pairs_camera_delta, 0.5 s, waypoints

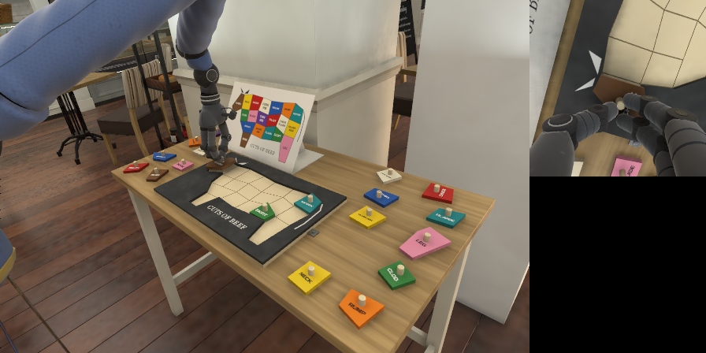R -152 -73 1108, 9 89 45, -48 43 -76, 1, tips 0 -11 177, 15 16 179, -15 9 177. Base. Camera 529, -10 -86 -49

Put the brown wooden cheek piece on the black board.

position x=+3 y=+11 z=+6 rotation rx=-0.5 ry=-0.3 rz=-0.4 grip=-1 thumb thumb_x=+0 thumb_y=+4 thumb_z=-2 index index_x=+0 index_y=-5 index_z=-2 middle middle_x=+0 middle_y=+1 middle_z=+0 | base forward=+0 left=+0 turn_left=+0.0
